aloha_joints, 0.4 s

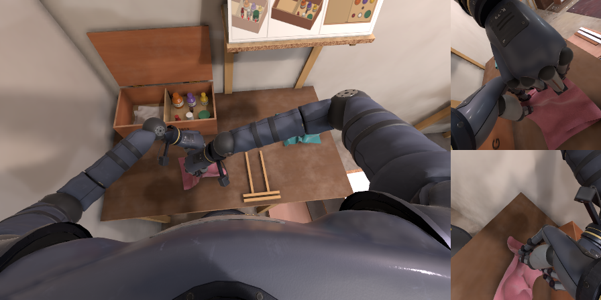R joints 59 19 -110 100 51 -32 3, 327 74 108, 1 0 -100, -3 100 0, 0, tips 13 36 125, 23 47 124, 6 49 126, -10 43 56, -22 42 51. L joints 22 31 -49 92 66 -60 -55, 416 78 88, 0 0 -100, -4 100 0, 1, tips 15 -34 125, 24 -48 125, 7 -51 125, -10 -43 56, -22 -42 51. Torso joints 894. Base. Head -6 66. Camera 110 -6 782, 41 -4 -91, -10 -100 0
[0.378, 0.534, -0.860, 1.599, 1.149, -1.049, -0.962, 0.01, 0.015, -0.034, 0.125, 0.024, -0.048, 0.125, 0.007, -0.051, 0.125, -0.010, -0.043, 0.056, -0.022, -0.042, 0.051, 1.035, 0.337, -1.917, 1.742, 0.892, -0.551, 0.050, 0.00, 0.013, 0.036, 0.125, 0.023, 0.047, 0.124, 0.006, 0.049, 0.126, -0.010, 0.043, 0.056, -0.022, 0.042, 0.051, 0.894, 0.000, 0.000, 0.000, -0.100, 1.149]

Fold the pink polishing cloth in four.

[0.411, 0.561, -0.847, 1.693, 1.152, -1.111, -0.896, 0.00, 0.016, -0.049, 0.120, 0.022, -0.043, 0.123, 0.006, -0.046, 0.123, -0.011, -0.043, 0.056, -0.021, -0.041, 0.051, 1.068, 0.366, -1.884, 1.825, 0.875, -0.609, 0.089, 0.00, 0.016, 0.052, 0.120, 0.022, 0.042, 0.123, 0.006, 0.044, 0.123, -0.010, 0.043, 0.056, -0.021, 0.041, 0.052, 0.894, 0.000, 0.000, 0.000, -0.100, 1.149]
